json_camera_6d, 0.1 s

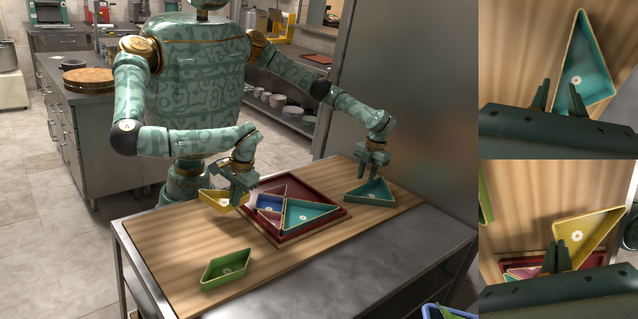R -14 121 1020, -15 84 52, -70 -46 55, 3. L 449 66 1258, -8 88 46, 62 41 -67, 30. Base. Camera 681, 8 -88 -47
{"right": {"position": [-0.014, 0.121, 1.020], "rotation": [-0.698, 0.284, -0.657, -0.701, -0.459, 0.546], "gripper": 0.003}, "left": {"position": [0.449, 0.066, 1.258], "rotation": [0.778, -0.234, 0.583, 0.622, 0.409, -0.667], "gripper": 0.030}, "base": [0.000, 0.000, 0.000]}

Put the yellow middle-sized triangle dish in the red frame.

{"right": {"position": [-0.012, 0.112, 1.034], "rotation": [-0.859, 0.177, -0.481, -0.495, -0.524, 0.693], "gripper": 0.000}, "left": {"position": [0.449, 0.066, 1.258], "rotation": [0.778, -0.234, 0.583, 0.622, 0.409, -0.667], "gripper": 0.030}, "base": [0.000, 0.000, 0.000]}
